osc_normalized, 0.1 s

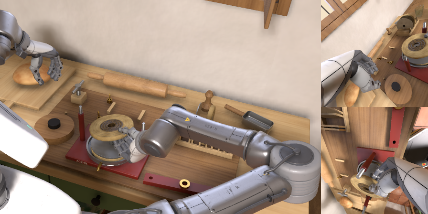R 539 -43 130, 51 85 -14, -4 -14 -99, 10, tips 16 36 134, 24 62 136, 6 62 135, -11 61 131. L 589 235 224, 0 0 -100, -90 43 0, 30, tips 15 -28 134, 25 -74 135, 6 -74 135, -11 -74 131. Base. Camera -257 -379 929, 75 21 -62, 33 -94 7

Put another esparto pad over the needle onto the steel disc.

[-0.001, 0.005, -0.031, -0.019, 0.017, 0.001, 1.00, 0.000, 0.000, 0.006, 0.000, 0.000, 0.000, 0.000, 0.000, 0.000, 0.000, 0.000, 0.000, 0.000, 0.000, 0.000, 0.000, 0.000, 0.000, 0.43, 0.000, 0.000, 0.000, 0.000, 0.000, 0.000, 0.000, 0.000, 0.000, 0.000, 0.000, 0.000, 0.000, 0.000, 0.000]
